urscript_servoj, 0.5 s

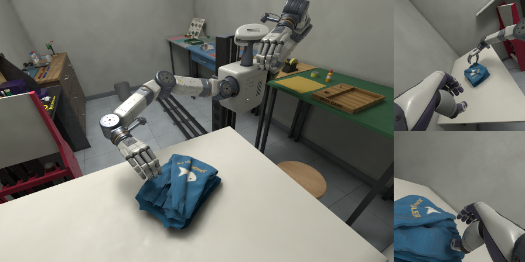R joints 29 114 -64 49 23 68 86, 350 -790 909, 59 7 -80, 79 11 60, 51, tips 15 15 124, 21 80 126, 4 82 125, -12 81 122, -28 83 109. L joints 148 -14 -101 53 -19 55 165, 370 -306 1143, 5 -25 -97, -13 96 -25, 22, tips 15 -28 124, 21 -66 125, 4 -65 125, -13 -67 121, -28 -68 109. Torso joints 429. Base. Camera 777 -917 1362, -66 48 -58, 61 79 -5
servoj([0.5084, 1.9878, -1.1190, 0.8597, 0.4043, 1.1884, 1.5096]) # right
rq_move(120) # right
set_thumb([0.015, 0.015, 0.124]) # right
set_index([0.021, 0.080, 0.126]) # right
set_middle([0.004, 0.082, 0.125]) # right
set_ring([-0.012, 0.081, 0.122]) # right
set_little([-0.028, 0.083, 0.109]) # right
servoj([2.5818, -0.2388, -1.7545, 0.9186, -0.3272, 0.9596, 2.8753]) # left
rq_move(196) # left
set_thumb([0.015, -0.028, 0.124]) # left
set_index([0.021, -0.066, 0.125]) # left
set_middle([0.004, -0.065, 0.125]) # left
set_ring([-0.013, -0.067, 0.121]) # left
set_little([-0.028, -0.068, 0.109]) # left
set_torso([0.429])
set_base([0.000, 0.000, 0.0000])

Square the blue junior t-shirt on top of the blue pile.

servoj([0.5276, 1.9111, -1.0638, 0.8008, 0.4246, 1.2087, 1.4938]) # right
rq_move(142) # right
set_thumb([0.015, 0.018, 0.124]) # right
set_index([0.021, 0.076, 0.126]) # right
set_middle([0.004, 0.077, 0.125]) # right
set_ring([-0.012, 0.078, 0.122]) # right
set_little([-0.028, 0.079, 0.109]) # right
rq_move(194) # left
set_thumb([0.015, -0.027, 0.124]) # left
set_index([0.021, -0.066, 0.126]) # left
set_middle([0.004, -0.066, 0.125]) # left
set_little([-0.028, -0.067, 0.109]) # left
set_base([0.000, 0.000, -0.0002])
